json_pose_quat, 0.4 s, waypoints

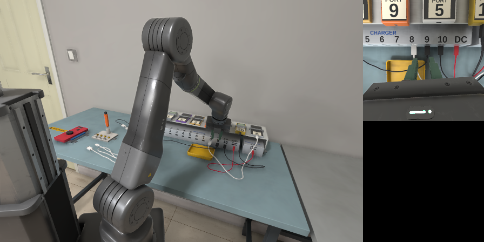R 448 391 90, 15 37 -92, 93 -37 0, 25. Base. Camera 144 -355 505, 15 91 -40, 99 -14 5
{"arm": {"position": [0.448, 0.391, 0.090], "rotation": [0.112, -0.811, -0.550, -0.168], "gripper": 0.025}, "base": [0.000, 0.000, 0.000]}

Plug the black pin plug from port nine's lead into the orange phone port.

{"arm": {"position": [0.402, 0.365, 0.166], "rotation": [0.132, -0.736, -0.646, -0.150]}}
